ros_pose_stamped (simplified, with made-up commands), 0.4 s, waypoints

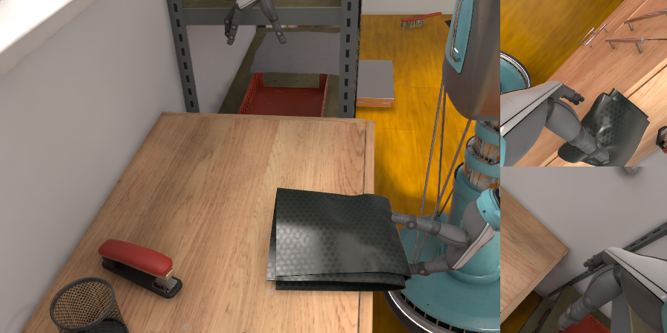R 566 42 961, 0 0 -100, 100 0 0, 96, tips 15 -12 123, 21 106 124, 4 106 125. L 258 501 816, 99 0 -11, 11 0 99, 96, tips 15 12 123, 21 -102 125, 4 -106 125. Camera 333 1090 1411, 20 -78 -60, -98 -20 -8
right_pose: {position: {x: 0.5658, y: 0.0415, z: 0.9613}, orientation: {x: 0.707, y: 0.707, z: 0.000, w: 0.000}}
right_gripper: {position: 0.0960}
right_thumb: {thumb_x: 0.0150, thumb_y: -0.0120, thumb_z: 0.1231}
right_index: {index_x: 0.0212, index_y: 0.1056, index_z: 0.1243}
right_middle: {middle_x: 0.0040, middle_y: 0.1063, middle_z: 0.1253}
left_pose: {position: {x: 0.2582, y: 0.5013, z: 0.8159}, orientation: {x: 0.526, y: 0.526, z: 0.472, w: 0.474}}
left_gripper: {position: 0.0960}
left_thumb: {thumb_x: 0.0150, thumb_y: 0.0121, thumb_z: 0.1230}
left_index: {index_x: 0.0206, index_y: -0.1022, index_z: 0.1254}
left_middle: {middle_x: 0.0038, middle_y: -0.1062, middle_z: 0.1253}

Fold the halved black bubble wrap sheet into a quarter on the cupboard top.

left_pose: {position: {x: 0.2474, y: 0.5014, z: 0.8158}, orientation: {x: 0.526, y: 0.527, z: 0.471, w: 0.473}}
left_thumb: {thumb_x: 0.0156, thumb_y: 0.0114, thumb_z: 0.1227}
left_index: {index_x: 0.0207, index_y: -0.1054, index_z: 0.1241}
left_middle: {middle_x: 0.0039, middle_y: -0.1063, middle_z: 0.1252}
